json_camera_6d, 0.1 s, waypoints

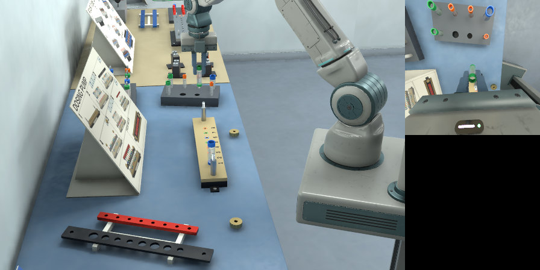R -11 -209 1807, 1 87 49, 100 -5 7, 16. Base. Camera 844, -1 -88 -48
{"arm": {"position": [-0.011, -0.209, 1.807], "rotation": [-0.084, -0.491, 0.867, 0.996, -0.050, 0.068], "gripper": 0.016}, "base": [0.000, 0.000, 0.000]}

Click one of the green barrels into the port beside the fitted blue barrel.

{"arm": {"position": [-0.003, -0.177, 1.734], "rotation": [-0.082, -0.486, 0.870, 0.997, -0.054, 0.063], "gripper": 0.000}, "base": [0.000, 0.000, 0.000]}
